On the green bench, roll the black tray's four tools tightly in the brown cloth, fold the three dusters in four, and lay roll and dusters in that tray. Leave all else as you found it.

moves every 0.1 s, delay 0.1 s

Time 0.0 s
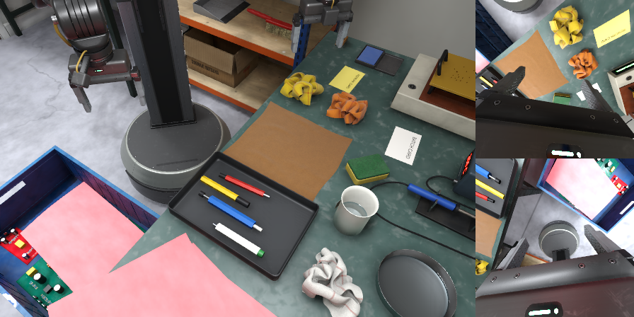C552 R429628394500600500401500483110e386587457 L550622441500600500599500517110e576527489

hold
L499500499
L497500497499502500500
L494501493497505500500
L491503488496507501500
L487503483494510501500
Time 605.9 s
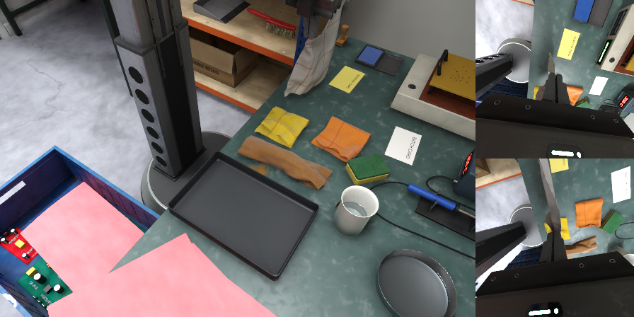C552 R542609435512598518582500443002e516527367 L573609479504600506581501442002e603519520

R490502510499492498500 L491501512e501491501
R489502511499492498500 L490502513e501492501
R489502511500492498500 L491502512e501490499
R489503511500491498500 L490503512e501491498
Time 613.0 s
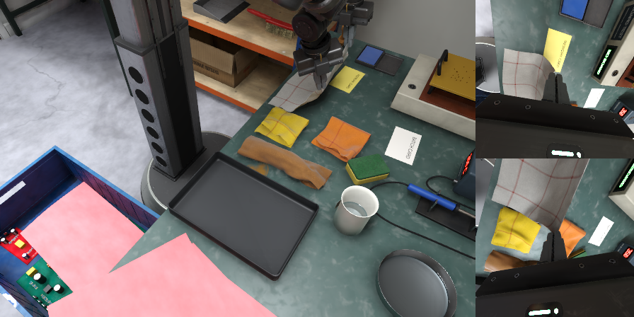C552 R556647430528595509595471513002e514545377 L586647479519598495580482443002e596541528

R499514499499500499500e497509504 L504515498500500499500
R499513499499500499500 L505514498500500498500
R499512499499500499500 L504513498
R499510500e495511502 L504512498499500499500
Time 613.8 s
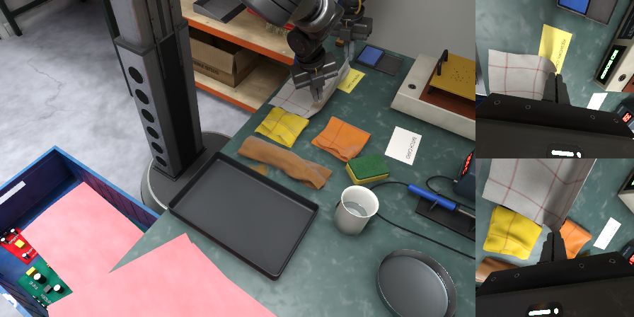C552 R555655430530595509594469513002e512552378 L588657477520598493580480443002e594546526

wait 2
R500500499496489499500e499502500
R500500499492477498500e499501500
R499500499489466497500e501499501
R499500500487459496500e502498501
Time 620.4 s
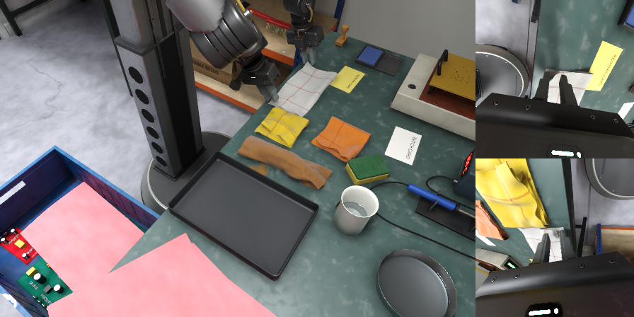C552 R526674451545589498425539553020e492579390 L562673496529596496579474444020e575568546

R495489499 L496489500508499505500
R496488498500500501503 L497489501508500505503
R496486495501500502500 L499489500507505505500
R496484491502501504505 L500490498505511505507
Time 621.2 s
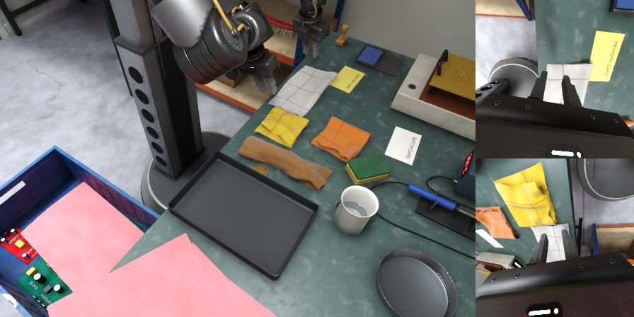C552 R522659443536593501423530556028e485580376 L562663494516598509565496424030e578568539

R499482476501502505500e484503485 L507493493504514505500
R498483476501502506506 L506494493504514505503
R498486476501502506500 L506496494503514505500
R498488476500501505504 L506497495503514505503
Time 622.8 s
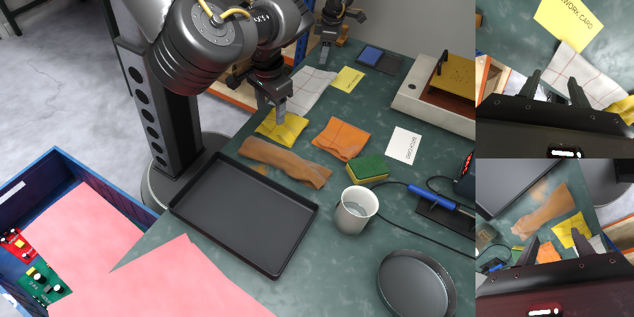C552 R519643402512599502456504590063e484558348 L570662488500600506469506405054e586559534

R500500500506552501500 L502504500498517502500
R500500500506553501507e501499500 L502504500498514502503
R500500500506552502500 L501505500498514502500
R500499500506546501500e503496499 L501506500498513502500
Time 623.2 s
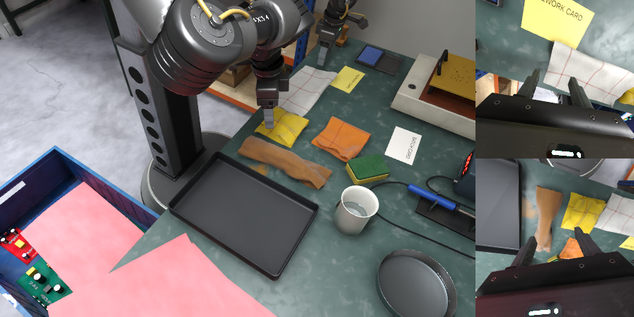C552 R519643402512599502522496597074e484558348 L571664488498600503450502413057e586559534

R499500500504529501500 L500504500499508501500
R500500499501511500500
R500500500
hold
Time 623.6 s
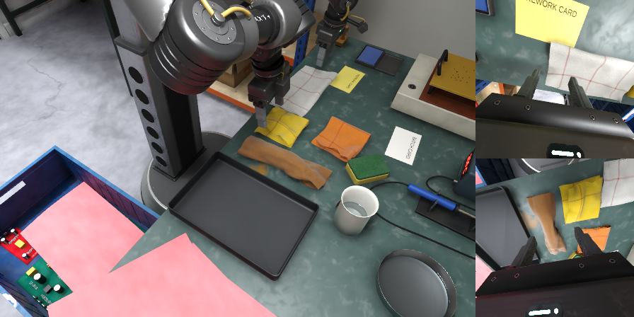C552 R519643402512599502555492583074e484558348 L571665488497600503442500419057e586559534

hold
hold
L498510501497500501500
L496519501495500501500
L496520502495500500500e493507505
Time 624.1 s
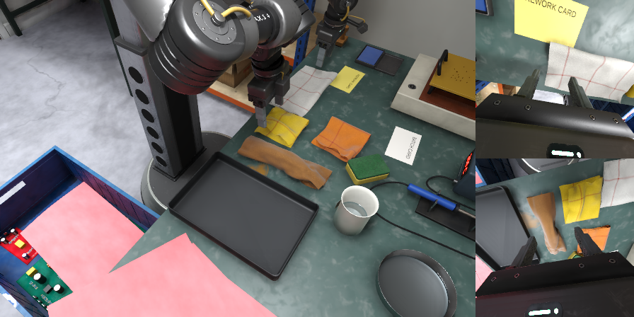C552 R519643402512599502554492584074e485558348 L570668488496600500442498419057e585560536

L497517501495500500500
L499514500
L499512500
L499510499
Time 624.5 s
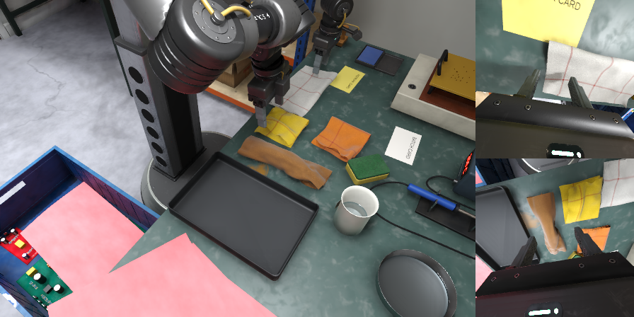C552 R519643402512599502554492584074e484558348 L569675488496600495442494419057e583562537

L500509500
L500507500
L500505500
L499503500
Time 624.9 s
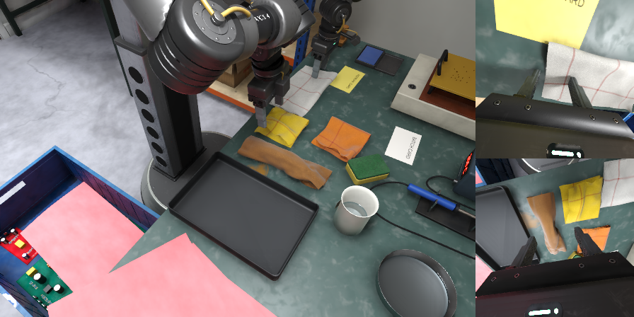C552 R519643402512599502554492584074e484558348 L569679488496600495442494419057e582564536

L499501500500500501495
L498501499499500501500
L498501498499500501493
L497501497499500501496
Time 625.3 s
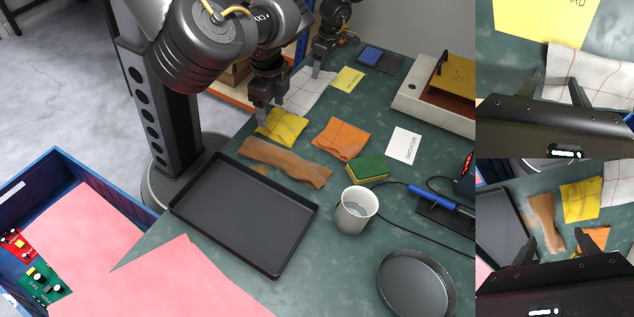C552 R519643402512599502554492584074e484558348 L569679488496600495442493419050e581565535

L497501496498500501493
L497501496
L497501496499500501496
L497501496498500502500
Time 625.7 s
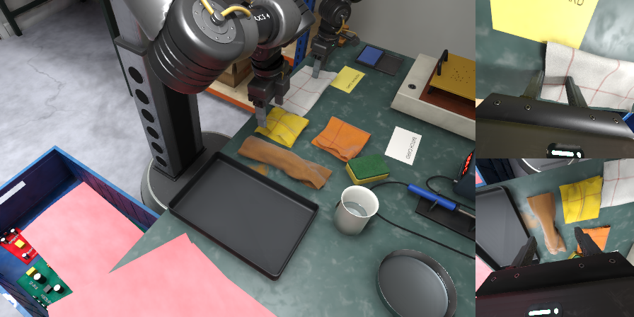C552 R519643402512599502554492584074e484558348 L569679488496600494442492419040e581565535

L497501496498500502495
hold
L497501496498500501495
L497501495497500502500
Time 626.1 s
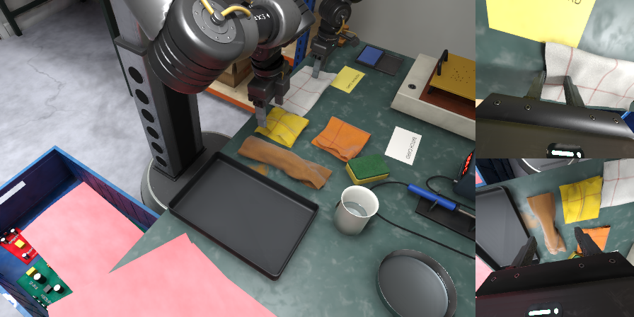C552 R519643402512599502554492584074e484558348 L568679487495600493442491419032e581565536

L498501496497500502495
L497501495
L498501497498500502495
L497501496
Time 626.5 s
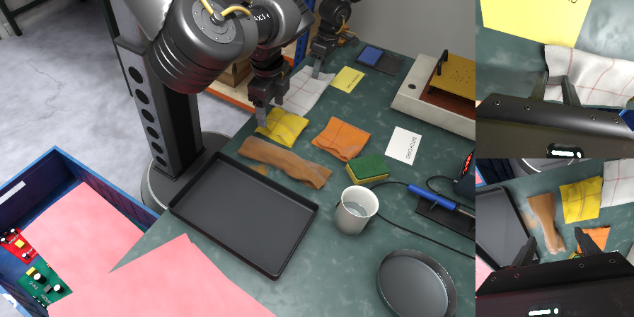C552 R519643402512599502554492584074e484558348 L567679486493599490443488419023e581565536

L498502497499500501495
L498502496
L498502497499500500494
L497502496
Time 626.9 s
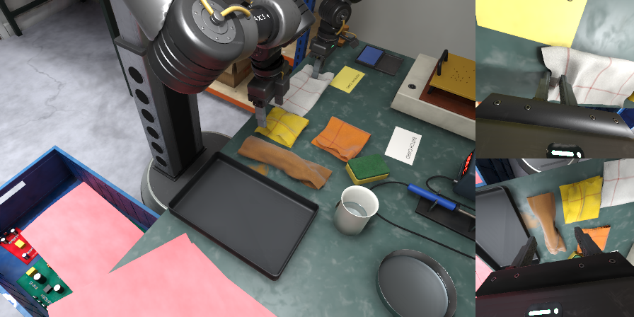C552 R519643402512599502554492584074e484558348 L567679485492599489443487419014e581565536

L498502497500500500495
L497502497
L497502496500500501496
hold
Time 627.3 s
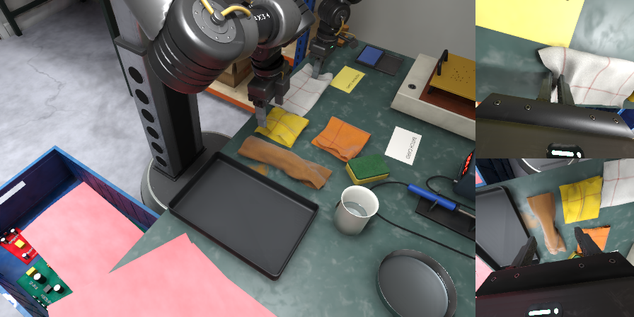C552 R519643402512599502554492584074e484558348 L566679484492599489443487419011e581566535

L498502497499501501496
hold
L499502498499500500500
hold
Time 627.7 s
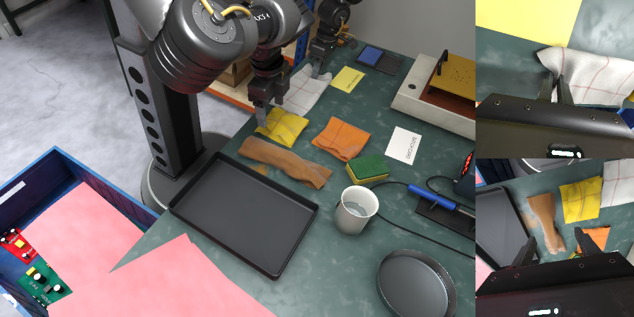C552 R519643402512599502554492584074e484558348 L566679484492599490442487419011e581566535

hold
hold
L498497497
L497492496500500500500
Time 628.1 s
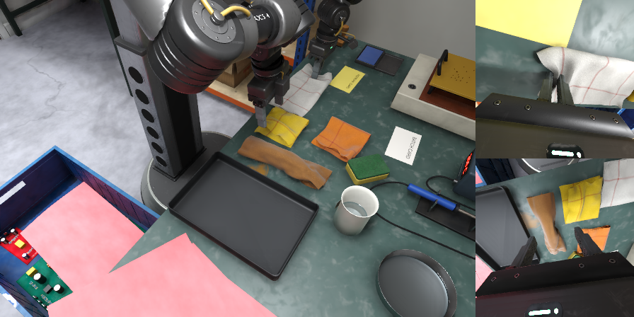C552 R519643402512599502554492584074e484558348 L565679483492599489443486419010e581566535

L498489497501500499500
L498488496502500499500
L497488496502500499500
L496488494
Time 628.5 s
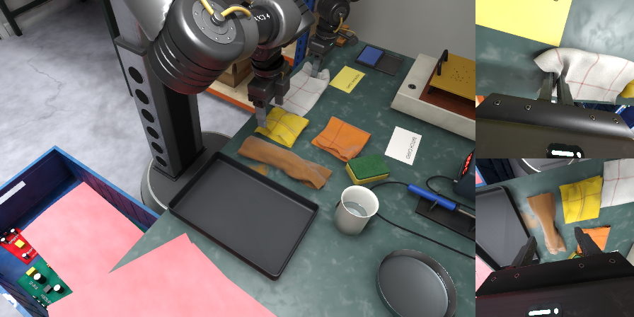C552 R519643402512599502554492584074e484558348 L564674481493599491442489419010e582564534

L495488493501500499500
L494487491
L493487489501500500500
L492487488501500500500
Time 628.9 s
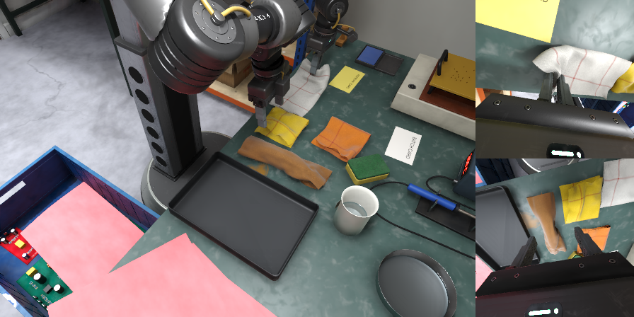C552 R519643402512599502554492584074e484558348 L562668478494600492442490419010e583563532

L491489487
L491491487501500499500
L492494488
L492496488501500499500
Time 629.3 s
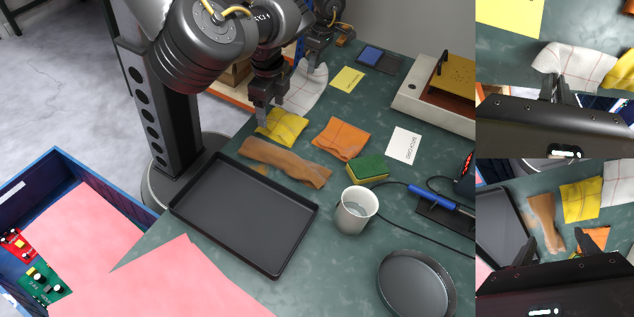C552 R519643402512599502554492584074e484558348 L558664472495600493442491419010e584564527

L491498488502500499500
L491498489
L492499489502500499500
L492499489
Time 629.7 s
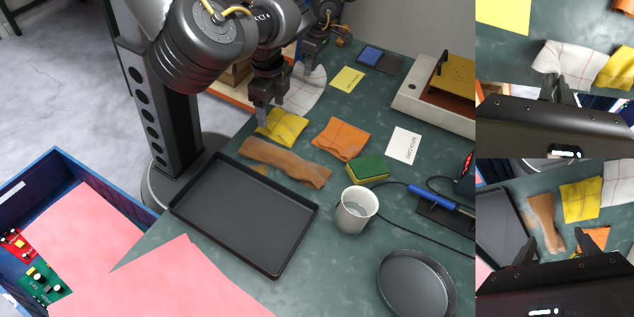C552 R519643402512599502554492584074e484558348 L554663467497600495442494418010e583566520

L492501489501501499500
L492503489501501499500
L492507490502500499500
L493509490
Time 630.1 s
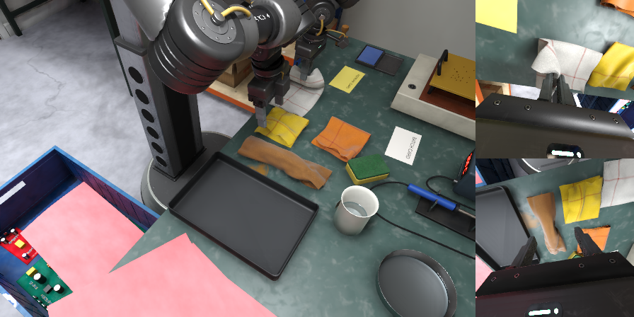C552 R519643402512599502554492584074e484558348 L551665463498600497442496419010e581568514

L492509490501500499500e495505483
L493508491501500499500e495505484
L494507492502500499500
L494507492
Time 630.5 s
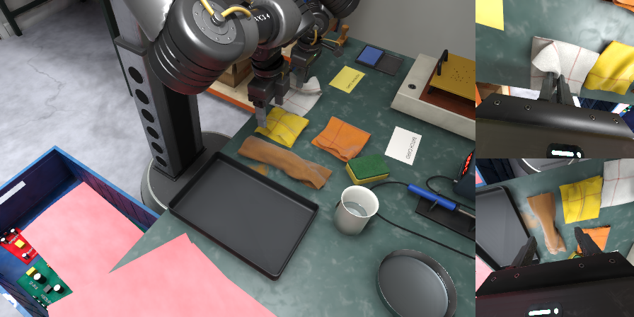C552 R519643402512599502554492584074e484558348 L548669459499600499442499419010e578571507

L495506493501500499500
L495506493501500499500
L495506494501500499500
L495506493501500499500
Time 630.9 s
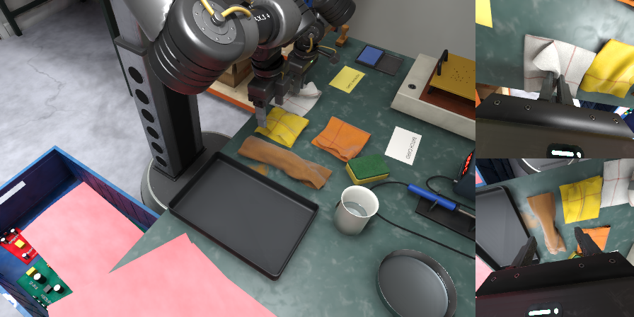C552 R519643402512599502554492584074e485558348 L546671456500600501442500419010e576572504

L496505494501500499500
L496504494501500499500
L496505495
L495505495
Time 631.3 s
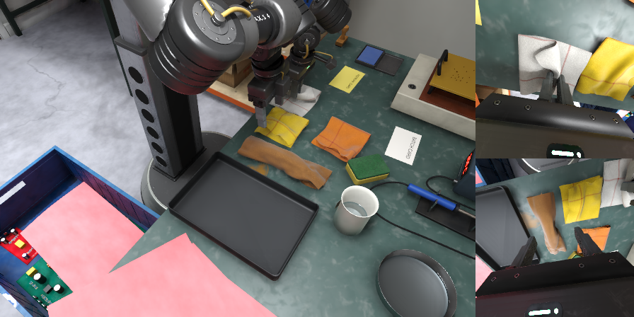C552 R519643402512599502554492584074e485558348 L544673453501600502442502419010e573574500

L495504495501500499500
L496504495
hold
hold
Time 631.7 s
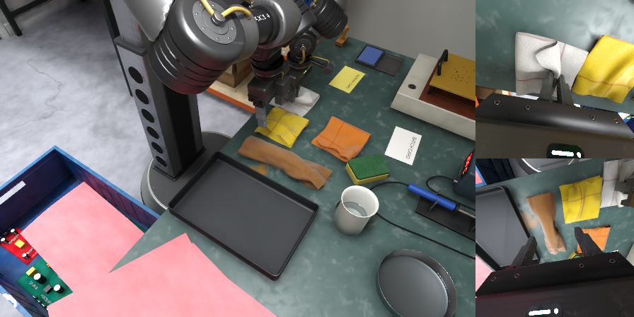C552 R519643402512599502554492584074e484558348 L542675451502600503442504419010e570576496

hold
hold
hold
hold
L498499498
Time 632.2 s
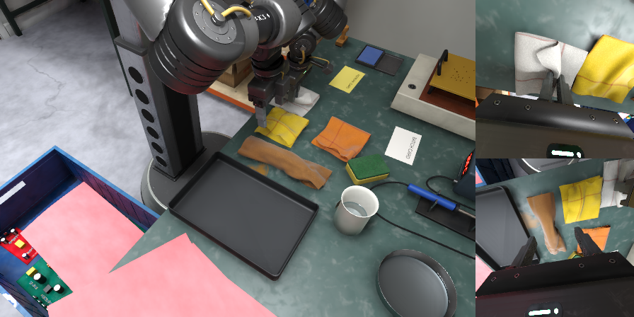C552 R519643402512599502554492584074e484558348 L542675451502600503442504418010e571576496

L497499497500500500510
L497499496499500501507
L498500496498500501513
L498500497498500502500
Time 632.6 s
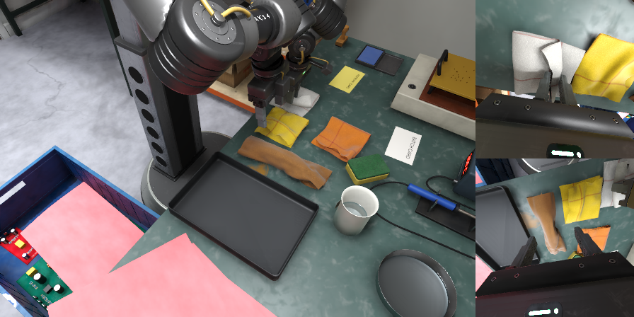C552 R519643402512599502554492584074e484558348 L541675450501600502442502418020e570576496

L497500497497500503515
L497499496496500503500
L497499495496500502508
L497499495496500502500
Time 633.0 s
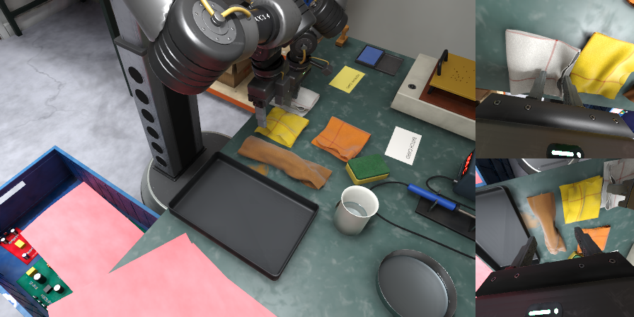C552 R519643402512599502554492584074e484558348 L540675449498600498442497418033e571576498

L497499495496500503507
L497499495496500503500
L497499495496500503500
hold
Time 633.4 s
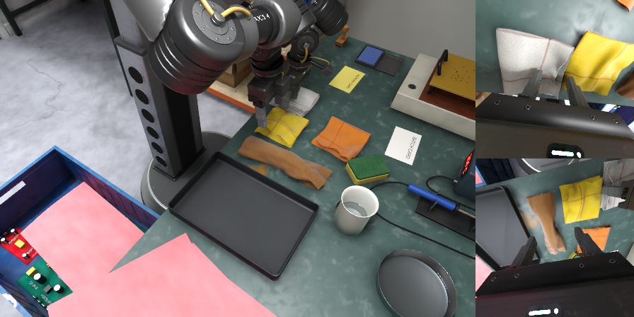C552 R519643402512599502554492584074e484558348 L539674446494599492442490419048e572576501

L499499499
hold
hold
hold
R503504496499500501500 L500493501
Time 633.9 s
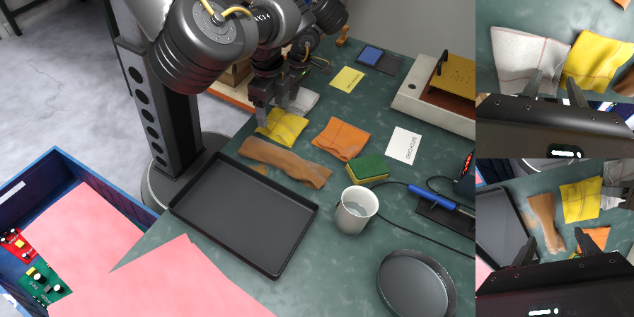C552 R519643402512599502554492584074e484558348 L538674446493599491442488419048e572576501

R506508491498501501500 L500486501500500499500
R508510490497502501500 L501484500501500499500
R507510490497501501500 L501485501
R506510491498501501500 L503485505
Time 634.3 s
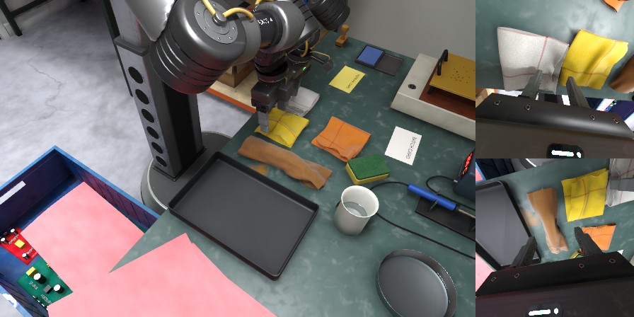C552 R522646399510599499556495583074e486558349 L539669446494599491442489419048e574573501

R505510491498502501500 L507485511501500499500
R505510492497502501500 L512486516
R505510494497501501500 L514487521501500500497
R505510495 L515490523501500500497
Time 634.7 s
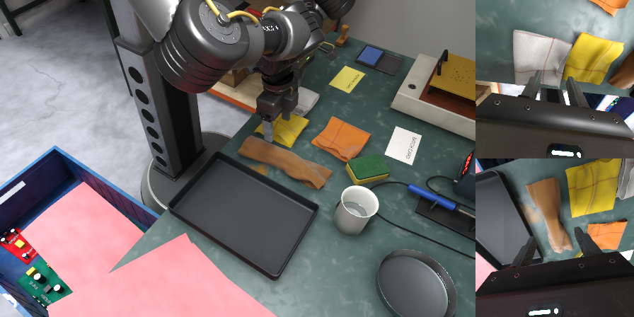C552 R524651395508600495557499582074e487559351 L542662451495600492442490419048e579570507

R504510495499500500503 L515493522
R503511495 L512497518501500500500
R503511496 L510500514
R503511496 L509503512501500499500
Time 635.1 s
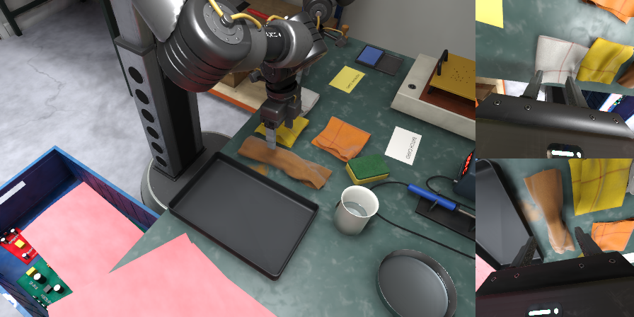C552 R526656393508599494558501582077e486561352 L548660460495600493442491419045e582567515

R502510497 L508505512
R502511498 L508508512
R502510498 L507510510
R501506499 L504507506501500500500
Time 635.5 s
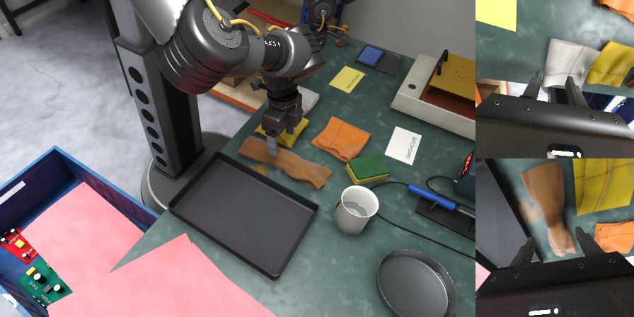C552 R527660392508599494558500582077e486563354 L552663465496600494442492419045e583566519

hold
L500499499
hold
hold
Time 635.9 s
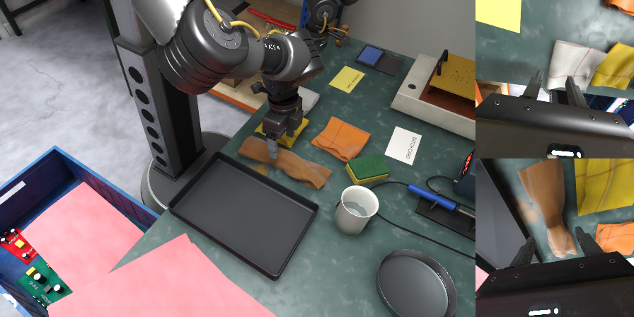C552 R527661391508599494558500582077e486563354 L553664465496600495442493419045e582566519

R500500500
hold
hold
R500506500
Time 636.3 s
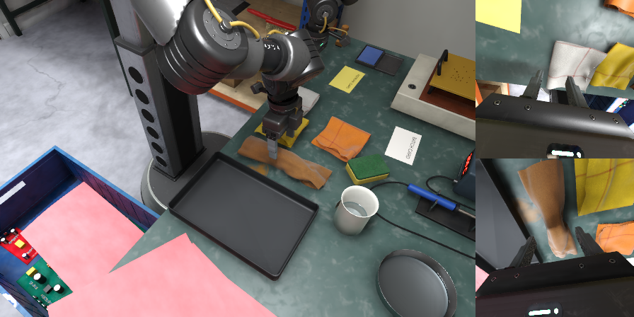C552 R527661391508599494558500582077e486563354 L553664466496600495442493419045e582566519

R500513500500500500497
R499515500
R500514500
R500514501
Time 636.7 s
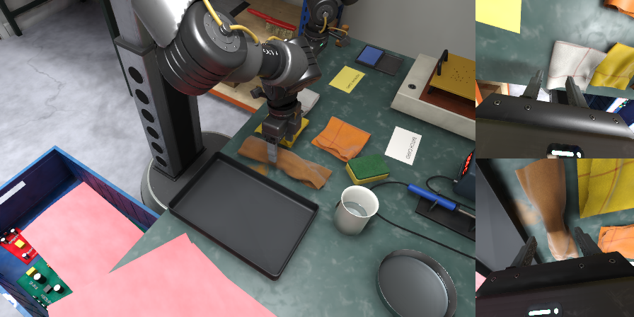C552 R527666391508599494558501582074e485566356 L553664466496600495442493419045e582566519

R500513501
R500512500
R500511499500500500496
R500511500
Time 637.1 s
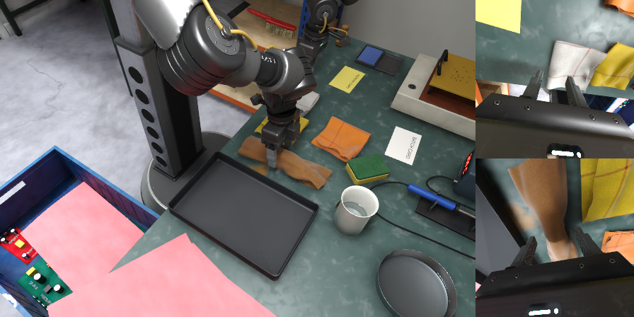C552 R527671391508599494558501582074e485568358 L553664465496600495442493419045e582566519

R499511501500500500497
R500510501
R500510500
R500509499
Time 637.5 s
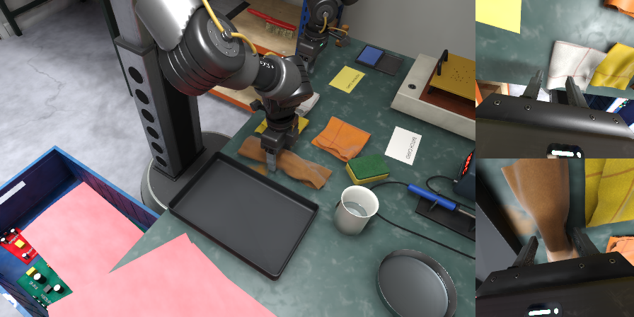C552 R527677392508599494558501582069e485570361 L553664465496600495442493419045e582566519

R499508499
R499505500
hold
R500500500500500499496
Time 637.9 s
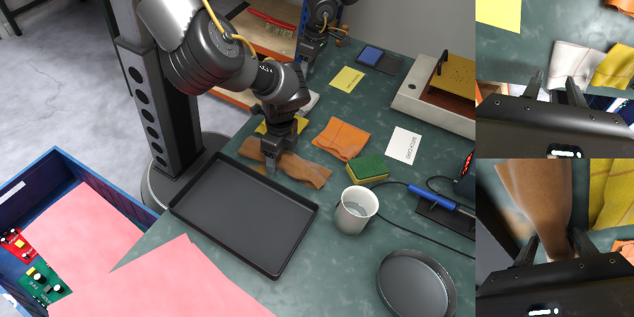C552 R527679391508599494558500582069e485571362 L553664465496600495442493419045e582566519

hold
R500500500
R500500500500500500496
hold
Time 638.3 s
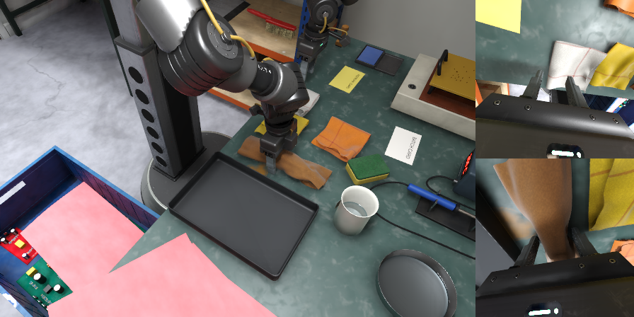C552 R527679391509599494558500582062e484571362 L553664465496600495442493419045e582566519

R500500500500500500496
hold
hold
hold
R500500500500500500496
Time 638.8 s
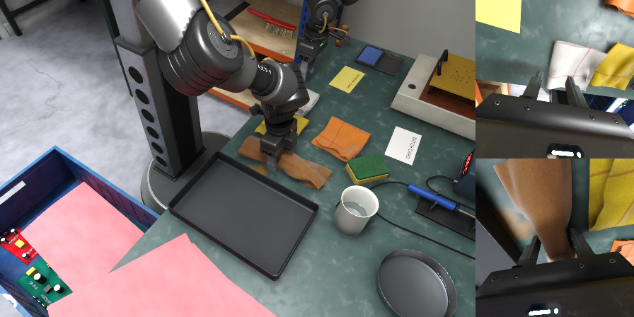C552 R527679391509599494558500582058e484571362 L553664466496600495442493419045e582566519

hold
R500500500500500500497
hold
R500500500500500500496
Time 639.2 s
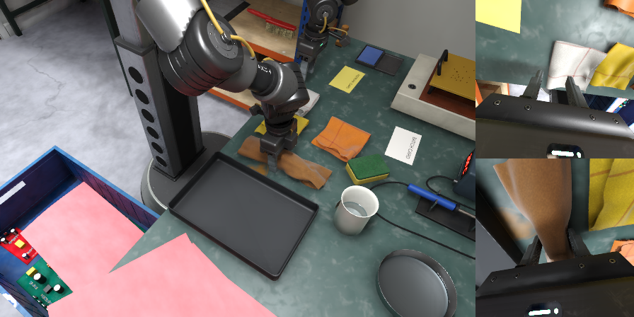C552 R527679391509599494558500582051e484571362 L553664466496600495442493419045e582566519

hold
R500500500500500500497
hold
hold
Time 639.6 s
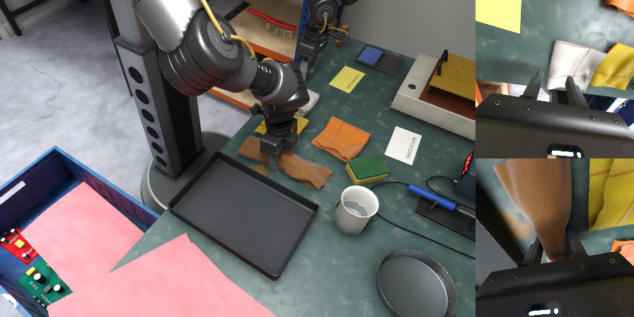C552 R527679391509599494558500582044e484571362 L553664466496600495442493419045e582566519

hold
R500500500500500500496
hold
R500500500500500500497
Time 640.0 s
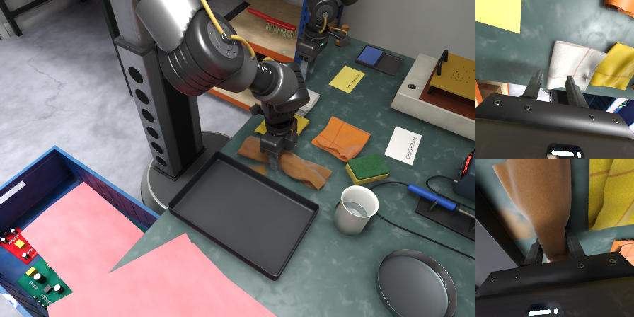C552 R527679391509599494558500582041e484571362 L553664466496600495442493419045e582566519

hold
R500500500500500500496
hold
R500501499500500500496
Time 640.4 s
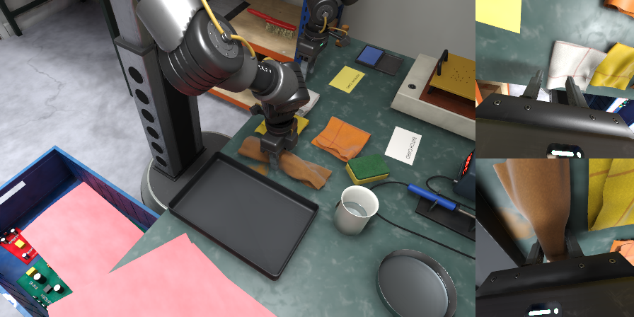C552 R527679392509599494557500582038e484571362 L553664466496600495442493419045e582566519

hold
hold
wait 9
R499499500
R499497500e503496499
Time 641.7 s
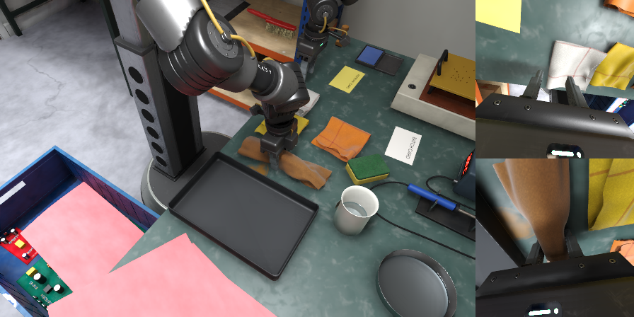C552 R527679391509599494557500582037e484571362 L553664466496600495442493419045e582566519

R500495500
R501493500
R500492500
R500491500
